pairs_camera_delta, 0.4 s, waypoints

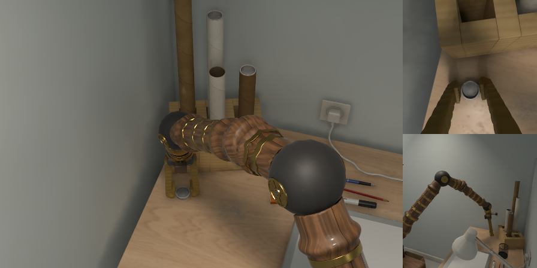R -53 154 1887, 1 51 86, 100 -5 2, 42. Camera 1521, -2 -67 -74

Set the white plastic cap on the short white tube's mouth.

position x=+18 y=-113 z=-100 grip=-8
